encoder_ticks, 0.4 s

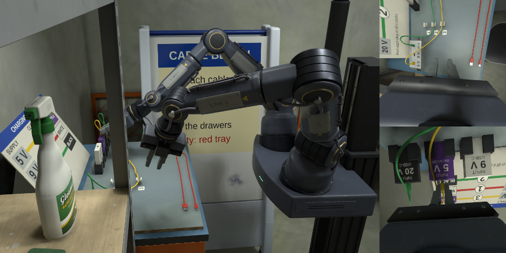R joints -12 52 -8 83 -148 18 -41, 742 -130 132, 88 6 -47, -6 100 0, 9. L joints 39 30 49 96 -31 48 106, 535 209 171, 31 -33 -89, -95 -5 -31, 22. Torso joints 527. Base. Camera 476 1046 630, -5 -92 -38, -100 5 0
1912,2638,1958,2994,364,2253,1579,9,2496,2390,2608,3138,1697,2599,3259,22,527,0,0,2048

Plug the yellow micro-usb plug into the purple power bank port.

1922,2649,1967,2990,354,2260,1583,0,2495,2392,2607,3136,1697,2600,3259,22,526,0,0,2048
